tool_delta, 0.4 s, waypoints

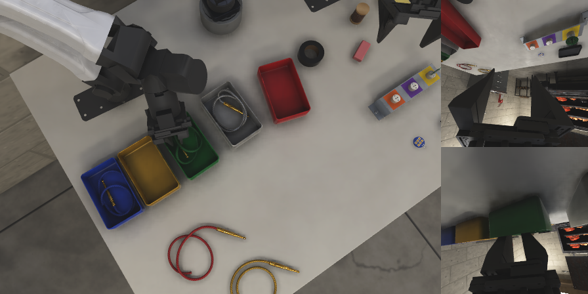R -102 698 156, 15 71 -68, 97 1 23, 17. L 327 552 312, -6 80 -60, 99 -3 -14, 75. Camera 720, -1 98 20, 100 1 0

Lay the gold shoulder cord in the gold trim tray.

R457514481499499504515 L500500500500500500500
